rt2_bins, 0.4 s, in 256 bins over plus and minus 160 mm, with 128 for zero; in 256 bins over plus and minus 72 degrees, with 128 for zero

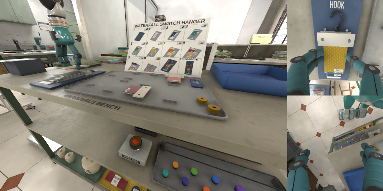R 286 -240 256, 0 -1 -100, 0 100 -1, 126, tips 0 -75 146, 12 74 147, -12 74 147. L 283 620 58, 0 -1 -100, 35 -94 1, 52, tips 0 35 145, 12 -35 146, -12 -35 146. Base. Camera 161 61 137, 66 60 -45, 67 -74 0

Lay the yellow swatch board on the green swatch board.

0 128 128 128 128 128 128 0 128 128 128 128 128 128 128 128 128 128 128 114 128 128 128 179 128 128 128 128 128 128 128 128 128 128 128 128
